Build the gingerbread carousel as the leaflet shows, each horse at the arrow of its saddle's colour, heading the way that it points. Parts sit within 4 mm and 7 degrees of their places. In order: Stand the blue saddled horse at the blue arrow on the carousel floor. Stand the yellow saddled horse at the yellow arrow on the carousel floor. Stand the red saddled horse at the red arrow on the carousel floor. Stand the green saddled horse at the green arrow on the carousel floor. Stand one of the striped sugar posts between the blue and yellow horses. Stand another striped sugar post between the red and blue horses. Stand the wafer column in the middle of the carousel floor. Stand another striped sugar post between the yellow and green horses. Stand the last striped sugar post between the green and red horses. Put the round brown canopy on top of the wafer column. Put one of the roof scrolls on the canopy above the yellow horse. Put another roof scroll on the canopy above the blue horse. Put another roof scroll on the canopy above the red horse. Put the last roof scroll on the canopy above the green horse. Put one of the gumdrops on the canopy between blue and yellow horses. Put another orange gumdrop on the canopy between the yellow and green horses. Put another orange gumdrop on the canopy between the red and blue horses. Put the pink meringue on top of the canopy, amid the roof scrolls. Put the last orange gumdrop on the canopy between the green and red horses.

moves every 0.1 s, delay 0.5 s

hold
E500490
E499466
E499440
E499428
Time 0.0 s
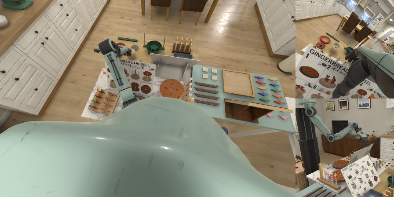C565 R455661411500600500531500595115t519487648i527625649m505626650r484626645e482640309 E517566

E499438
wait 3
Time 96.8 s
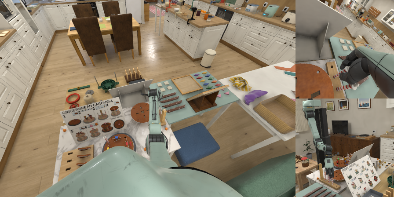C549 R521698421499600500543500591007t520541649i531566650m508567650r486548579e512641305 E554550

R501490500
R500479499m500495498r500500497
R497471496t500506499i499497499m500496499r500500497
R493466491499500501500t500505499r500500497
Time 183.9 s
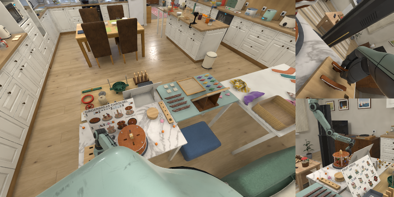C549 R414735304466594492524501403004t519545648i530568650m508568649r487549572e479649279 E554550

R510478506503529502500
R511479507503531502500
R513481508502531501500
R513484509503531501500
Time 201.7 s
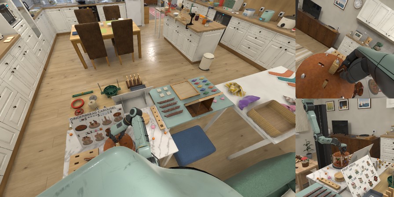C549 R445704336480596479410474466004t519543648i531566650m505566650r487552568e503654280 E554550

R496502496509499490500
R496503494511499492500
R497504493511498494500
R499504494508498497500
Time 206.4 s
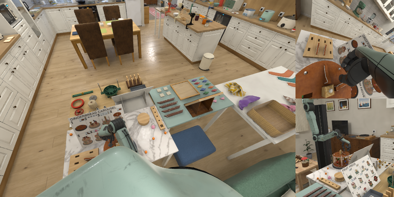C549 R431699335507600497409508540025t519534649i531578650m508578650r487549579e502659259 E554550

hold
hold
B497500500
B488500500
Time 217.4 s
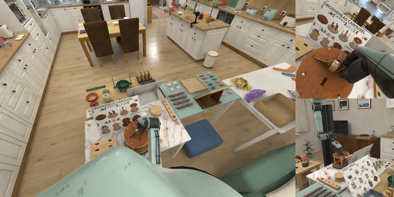C549 R491706356497600492461507592004t519544648i531567649m510566650r487552568e511660248 E554550

Rt501521492i498490496m498488494
Rt500507498i499497499m499496498
Rt500499500i500501500m500501500
hold
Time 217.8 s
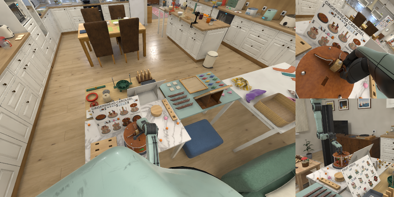C549 R490707355501600498462502592004t519544648i531567649m510566650r487552568e512660245 E554550

Ri500501500m500501500
R500501500t500500499i500501500
Rt500498500i500503500m500503500
Rt500493500i500507500m500508499r500499503
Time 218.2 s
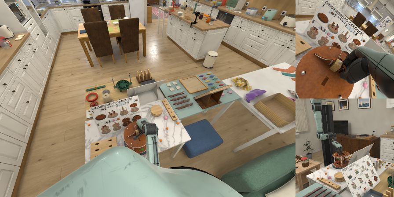C549 R490707355501600498462502592006t519542648i531568650m509567651r487552568e512660245 E554550

Rt500491500i500508500m499511499r500499506
Rt500494500m499507499r500499506
Rt500499500r500499506
Rr500498505
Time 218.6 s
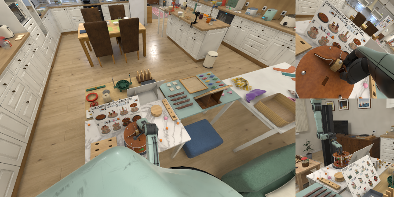C549 R490707354501600498462502592010t519541648i531570650m509569651r487552568e512660245 E554550

Rr500498505
Rr500499503
hold
hold
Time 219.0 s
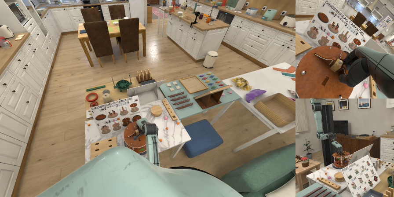C549 R490707354501600498462502592026t519533648i531578650m508579649r487550575e512660245 E554550

R500490500
R499478499
R494468497
R485463493499501501500
R469470485499501502500
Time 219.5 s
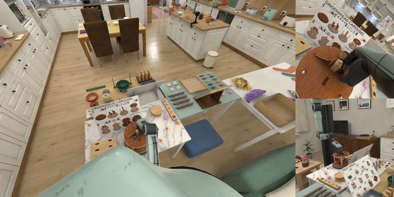C549 R490707354501600498462502592025t519534648i531578650m508579649r487548580e512660245 E554550

R454481479499501502500
R447490475499502503500
R447495475499502503500
R448498475499502504500
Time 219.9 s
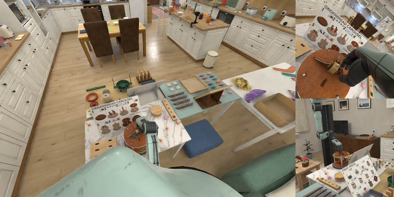C549 R488696354501600498462502592025t519534648i531578650m508579649r487548580e511660246 E554550

R448501475499502504500
R447506476499501504500
R447511476499501504500
R450521477499502505500
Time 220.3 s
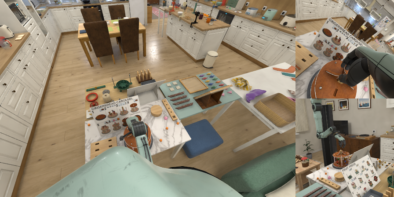C549 R468689344497600497465502594025t519534648i531578650m508579649r487548580e513660243 E554550

R455531479499502505500
R464542483499502504500
R474551487499501504500
R485554492499501504500
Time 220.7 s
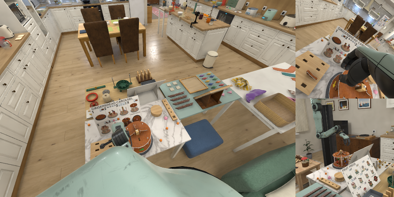C549 R444690334493600497467501595025t519534648i531578650m508579649r487548580e512660245 E554550

R493551496499501504500
R498540498
R501527499500501501500
R501514500500501501500
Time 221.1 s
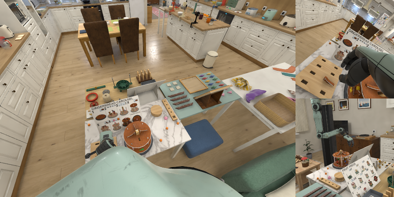C549 R425705325488599496471500596025t519534648i531578650m508579649r487548580e512660246 E554550

hold
R501501500
hold
hold
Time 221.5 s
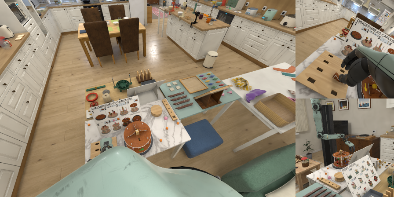C549 R422725323484599495471500596025t519534648i531578650m508579649r487548580e511660246 E554550

hold
hold
R500508500
R500516500
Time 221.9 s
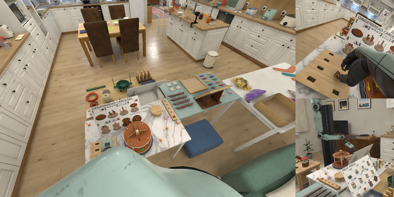C549 R422727323483598495472500596025t519534648i531578650m508579649r487548580e511660246 E554550

R501523500
R501526500501500500500
R500523500
R500516500
R500508500
hold
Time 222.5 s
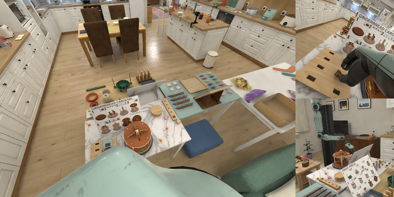C549 R422732323483598495472500596025t519534648i531578650m508579649r487548580e511660247 E554550

hold
hold
Ri500499500m500499500
Rt500504500i500496500m500496500
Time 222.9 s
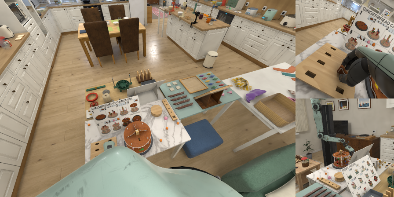C549 R422741323484599496472500596025t519534648i531578650m508579649r487548580e509660248 E554550

Ri500496500
Ri500496500m500496500
Rt500503500i500495500m500496500
Rt500503500m500496500
Rt500503500i500495500m500496500
Rt500503500i500495500m500496500
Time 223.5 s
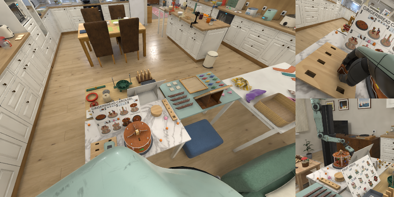C549 R422741324483599496472500596019t519537648i531575650m508576649r487548580e509660248 E554550

Rt500503500i500495500m500496500
Rt500499500i500499500m500495500
Rt501504499i499497499m500498499
Rt502516495i498492497m499495497r500501497
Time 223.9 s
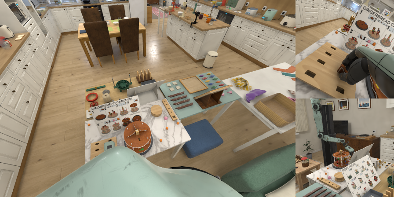C549 R422741324483599496472500596010t519540648i531569650m508571649r487548580e509660248 E554550

Rt503527490i497488495m499491494r500500496
Rt503528489i497486494m499488494
R500498500r500500497
R500491500r500500497
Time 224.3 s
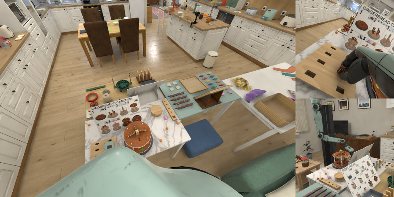C549 R422741324483599496472499596008t519540649i531566650m509567650r487548580e509660248 E554550

R500481500500502500500i497486494r500500497
R501470499499506501500r500501497
R501462500498511501500r500501497
R502453501497517502500
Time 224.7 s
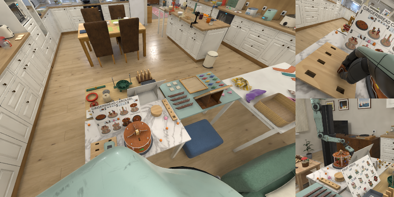C549 R422741324483599496472500596004t519543648i531566650m509567649r487548575e509660248 E554550

R505445502496521502500r500501497
R513444503496524502500
R522447505496526503500
R533454508496527504500r500501499
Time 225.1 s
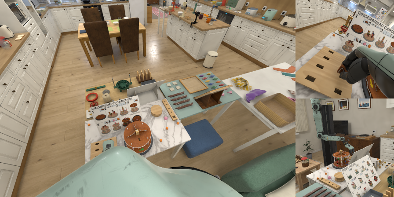C549 R422729323482598496481500598004t519543648i530566650m509567649r487549571e511660246 E554550

R543462511496527504500
R551474513496528503500
R556485514497529503500
R558493515497528504500
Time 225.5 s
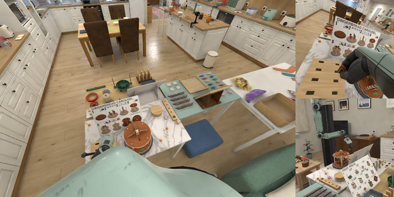C549 R428704325476597499517506598004t519543648i530566650m509567649r487550568e511660246 E554550

R558499515498528504500
R559504514499527503500
R558506514499525503500
R551511513499521502500
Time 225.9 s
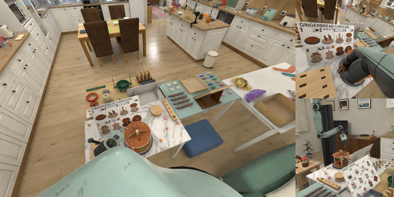C549 R449692330469595506556513582004t519543648i530566650m509567649r487551568e513660244 E554550

R541516511500517501500
R525519506500512500500
R512518502500507500500
R504511500
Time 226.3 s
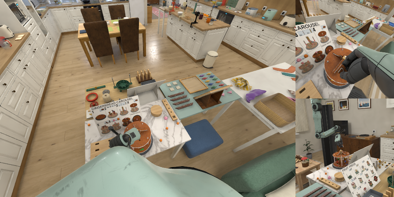C549 R475692337466593516582521554004t519543648i530566650m509567649r487551568e516660239 E554550

R501503500
hold
hold
hold
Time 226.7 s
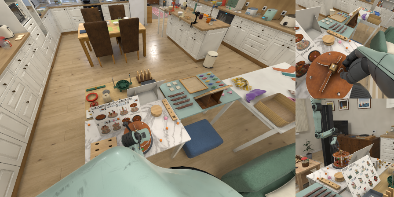C549 R487700340467592521590523538004t519543648i530566650m509567649r487551568e516660237 E554550

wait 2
R499503504500502501500
R498506507499504502500
R498507505
R499505502
R500503500
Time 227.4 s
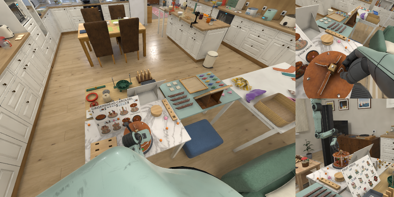C549 R487700340468592521590522537004t519543648i530566650m509567649r487551568e516660237 E554550

R501503499
R501503499
R501503500
R503502499
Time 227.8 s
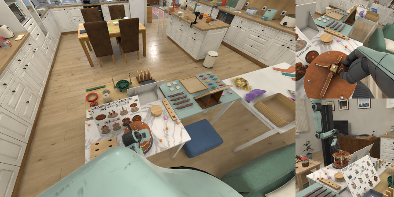C549 R486703342467592521591524534004t519543648i530566650m509567649r487551568e515660239 E554550

R504501497
R503500497501501497500
R500501497502501492500
R497502498501501488500
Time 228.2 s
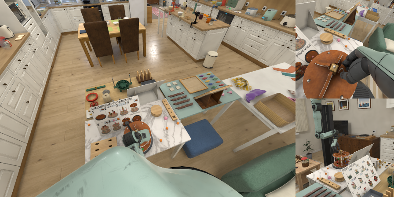C549 R487704342467592522591524534004t519543648i530566650m509567649r487551568e515660239 E554550

R494502500500501487500
R493503503498501487500
R494504503496501488500
R495503503496501492500
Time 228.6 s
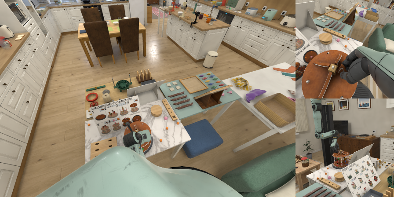C549 R488705341471593523592521533004t519543648i530566650m509567649r487551568e515660238 E554550

R496503502497501496500
hold
R500501500499500500500
hold
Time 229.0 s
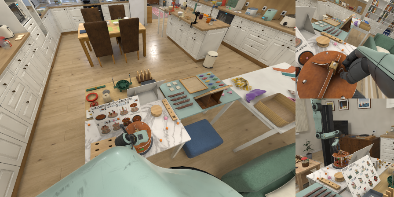C549 R487706341490597522595503532004t519543648i530566650m509567649r487551568e512660245 E554550

hold
Rt502520493i498490496m499490496
Rt501507498i499496499m499497499
Rt500499500i500501500m500501500
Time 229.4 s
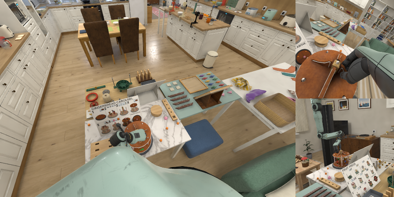C549 R485707342496598518595498531004t519543648i530566650m509567649r487551568e510660248 E554550

hold
Ri500501500m500501500
Rt500500499i500501500m500501500
Rt500498500i500503500m500503500
Rt500493500i500509500m500507500r500499503
Rt500492501i500510500m500508500r500498507
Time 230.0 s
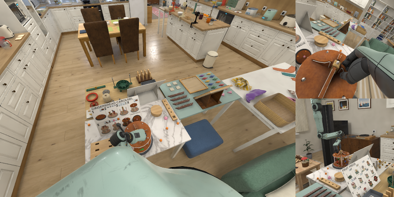C549 R485707342496598518595498531007t519541648i530567650m509568649r487551568e510660249 E554550

Rt501495501i500507500r500497508
Rr500499507
Rr500500505
R500499500t500501500r500500503
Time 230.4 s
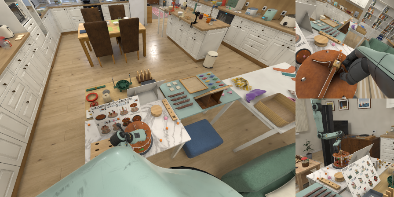C549 R485707342496598518595498531011t519540648i530570650m509571649r487551568e510660248 E554550

R500493500
R500485500
R500477500
R500472500
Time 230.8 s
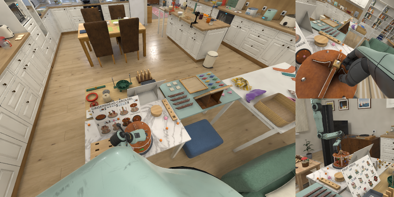C549 R485707342496598518595498531026t520533649i530578650m509578649r487549577e510660248 E554550

R500476500
R500484500
R500492500
hold
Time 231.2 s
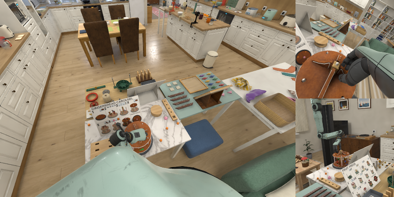C549 R485703342496598518595498531025t520534649i530578650m509578649r487548579e509660249 E554550

hold
R506496504500499500500t500498500i500501500m499502500
R515493509499498500500t500495500i500505500m499505500
R527498516498496499500t500494500i500506500m500506501
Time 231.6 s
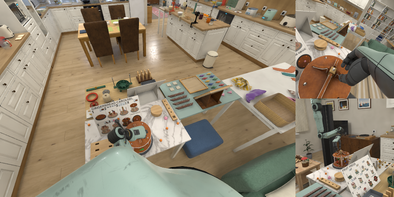C549 R485694342496598518595499531025t520534649i530578650m509578649r487548579e508660250 E554550

R537506522498495499500
R544512526498494499500m500502500
R548515529498492498500
R549516530498491498500
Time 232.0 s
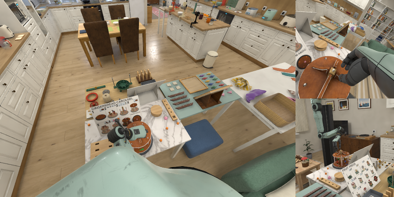C549 R487692343496598517595499532027t520533649i530579650m508579649r487548579e509660251 E554550

R549516529498492498500
R549518528498492497500
R547521528498491497500
R545526527498491497500
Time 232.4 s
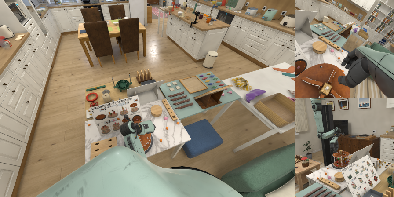C549 R504696353495599513592500540037t519528649i531584650m508584650r487548579e510660252 E554550

R543531526498491497500
R537538522498492497500
R531544518499492497500
R521545512499493498500
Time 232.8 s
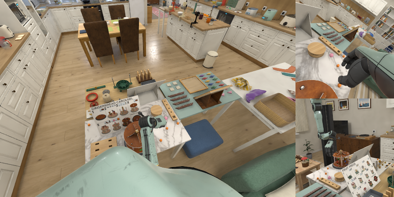C549 R526704366496600507585500553037t519528649i531584650m508584650r487548579e511660258 E554550

R512543507499495498500
R505533503500497498500
R501522500501498499500
R499511500
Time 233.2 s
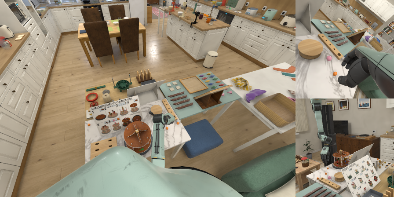C549 R544719376498600501577501564037t519528649i531585650m508584650r487548579e514658268 E554550

hold
hold
hold
hold
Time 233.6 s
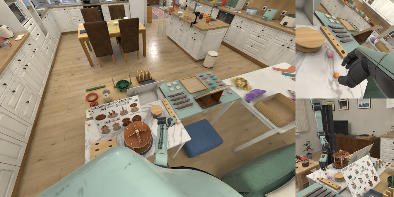C549 R549735379500600499572501569037t519528649i531585650m508584650r487548579e516656273 E554550

hold
hold
R500506499
R500513499
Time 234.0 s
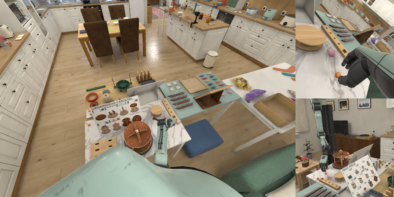C549 R549737379500600500572500569037t519528649i531585650m508584650r487548579e516657273 E554550

R501519499
R501522500
R500519499500500501500
R499512499
R500506499
hold
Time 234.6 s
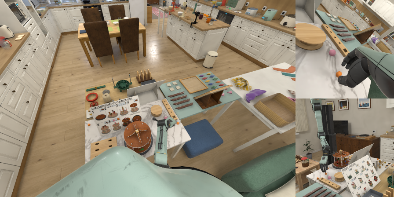C549 R549741379500600500572500569037t519528649i531585650m508584650r487548579e516656275 E554550

hold
hold
R500501499
R500500499
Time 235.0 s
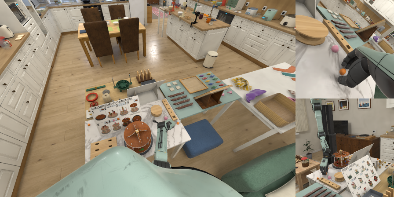C549 R549748379500600500572500569038t519528649i530584650m508584650r487548579e517655277 E554550

hold
Rt500499500
hold
hold
Rt500504500i500496500m500497500
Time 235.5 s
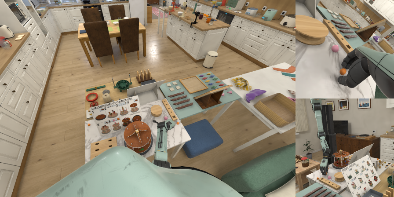C549 R549748379499600500572500569037t519528649i530584650m508584650r487548579e517655277 E554550

Rt500505500i500495500m500495500
Rt500505500i500495500m500495500
Rt500505500i500495500m500495500
Rt500505500i500495500m500495500
Rt500505500i500494500m500495500
Rt500505500i500494500m500495500
Rt500506500i500494500m500495500
